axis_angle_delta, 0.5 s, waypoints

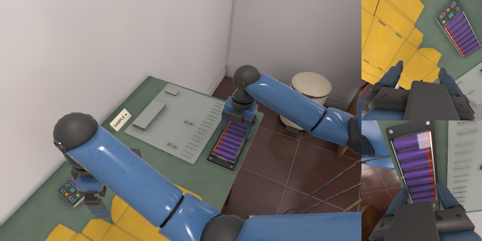R 329 -288 35, 0 0 -100, 99 -13 0, 77. L 572 109 147, 0 0 -100, 33 -94 -1, 94. Camera 286 310 717, 26 -62 -74, -93 -35 -3

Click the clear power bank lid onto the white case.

right position: 0.0 0.0 0.2; rotation: -0.11 -0.99 0.09 0.2; gripper: 9.4
left position: -0.1 0.0 0.0
